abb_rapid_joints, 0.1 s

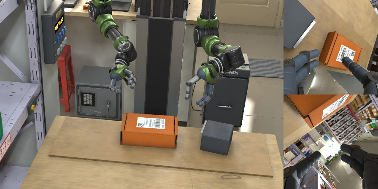R joints -32 -31 114 -63 -50 10, 450 -112 174, 93 34 -12, -23 82 52, 39, tips 0 -29 146, 12 28 147, -12 28 147. L joints 18 -5 109 70 -82 95, 517 179 184, 39 -40 -83, 28 -81 52, 45, tips 0 31 146, 12 -30 147, -12 -31 146. Torso joints 770. Base. Camera 2180 101 1116, -87 -7 -49, -10 99 4
T_ROB_R: MoveAbsJ [-32.0,-31.4,113.5,-63.5,-49.9,9.6], vmax, fine, tool0;
T_ROB_R: g_MoveTo 39.4;
T_ROB_R: Set_thumb [0.0,-28.7,145.8];
T_ROB_R: Set_index [11.5,28.0,147.1];
T_ROB_R: Set_middle [-11.5,27.7,146.9];
T_ROB_L: MoveAbsJ [17.5,-5.3,109.5,70.0,-82.4,95.0], vmax, fine, tool0;
T_ROB_L: g_MoveTo 45.0;
T_ROB_L: Set_thumb [0.0,31.5,145.7];
T_ROB_L: Set_index [11.5,-30.4,146.6];
T_ROB_L: Set_middle [-11.5,-30.9,146.4];
Set_torso [769.6];
Set_base [0.0,0.0,0.0];

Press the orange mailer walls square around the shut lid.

T_ROB_R: g_MoveTo 39.2;
T_ROB_R: Set_thumb [0.0,-28.0,145.7];
T_ROB_R: Set_index [11.5,28.1,147.0];
T_ROB_R: Set_middle [-11.5,27.0,146.9];
T_ROB_L: MoveAbsJ [18.4,-5.3,110.1,70.0,-83.6,95.4], vmax, fine, tool0;
T_ROB_L: g_MoveTo 45.1;
T_ROB_L: Set_thumb [0.0,31.6,145.7];
T_ROB_L: Set_index [11.5,-30.5,146.5];
T_ROB_L: Set_middle [-11.5,-31.5,146.3];
Set_base [0.0,-0.1,0.0];
